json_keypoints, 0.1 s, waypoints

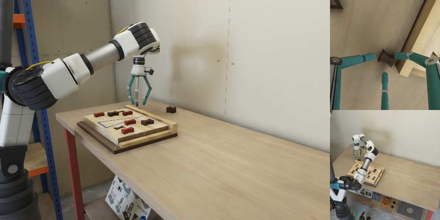R 634 -10 910, -9 1 -100, -94 33 8, 50, tips 0 -32 200, 27 16 200, -27 16 200. Base. Camera -182 -1017 1215, 69 68 -26, 70 -71 -2
{"arm": {"points": [644.1, -11.3, 1029.7, 666.9, -21.3, 907.2, 600.8, 1.6, 913.1], "thumb": [0.0, -31.6, 200.0], "index": [27.3, 15.6, 200.1], "middle": [-27.3, 15.7, 199.7]}, "base": [0.0, 0.0, 0.000]}

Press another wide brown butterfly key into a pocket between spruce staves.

{"arm": {"points": [643.8, -11.9, 1028.5, 664.7, -20.5, 906.1, 602.5, 0.5, 911.8], "thumb": [0.0, -27.6, 200.0], "index": [23.3, 13.6, 200.1], "middle": [-24.3, 13.7, 199.7]}, "base": [-0.1, 0.4, 0.000]}
